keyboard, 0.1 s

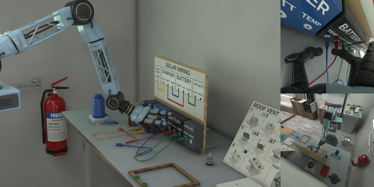R 107 722 2051, 84 54 -10, 33 -64 -70, 24, tips 0 -25 157, 30 125 157, 0 23 160, -30 124 157. Camera 780, 0 25 97, 100 0 0

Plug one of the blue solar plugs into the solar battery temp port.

> ring 0 -1 1
